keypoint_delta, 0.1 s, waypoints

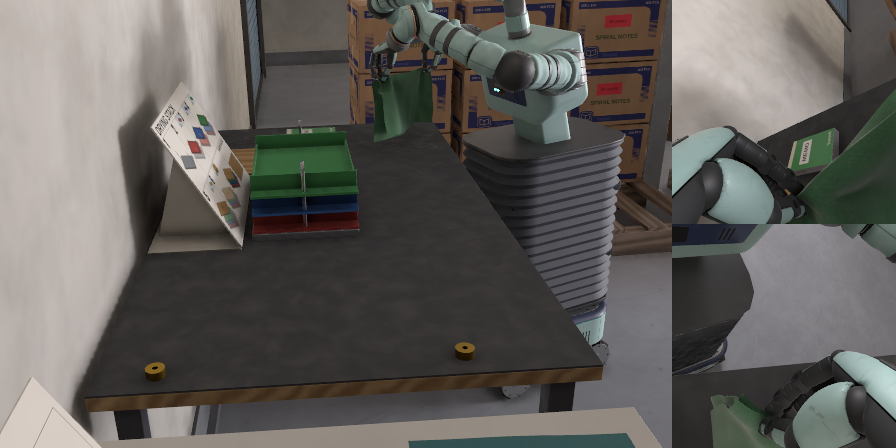R 237 400 2035, -28 91 30, 61 41 -68, 0, tips 16 35 103, 19 48 105, 4 44 103. L 108 400 1921, -11 99 11, 66 16 -73, 0, tips 12 -34 104, 19 -45 106, 4 -45 105. Base. Camera 1444, -1 39 92, 100 3 0

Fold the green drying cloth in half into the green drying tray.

R505500505482493499484496503t501527484i497480490m500493496 L514497491495499502492498498t505469483i497522488m500510495 B500499500
